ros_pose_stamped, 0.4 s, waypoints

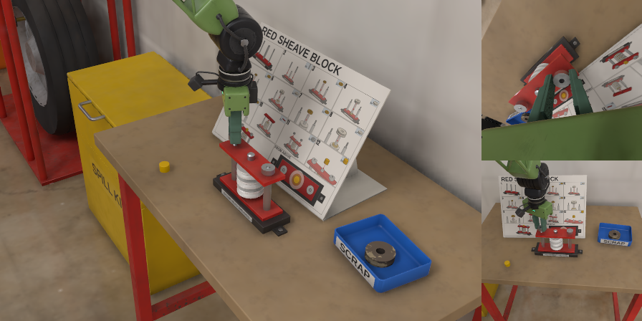R 903 -5 131, 0 0 -100, 25 97 0, 26. Base. Camera 521 -1070 857, 29 77 -57, 94 -34 1
pose: {position: {x: 0.9032, y: -0.0052, z: 0.1315}, orientation: {x: 0.127, y: 0.992, z: -0.002, w: 0.001}}
gripper: {position: 0.0261}
base: {forward: 0.0000, left: 0.0000, turn_left: 0.000}

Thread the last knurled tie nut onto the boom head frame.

pose: {position: {x: 0.9030, y: -0.0053, z: 0.1249}, orientation: {x: 0.127, y: 0.992, z: -0.001, w: 0.002}}
gripper: {position: 0.0000}
base: {forward: -0.0001, left: 0.0001, turn_left: 0.000}
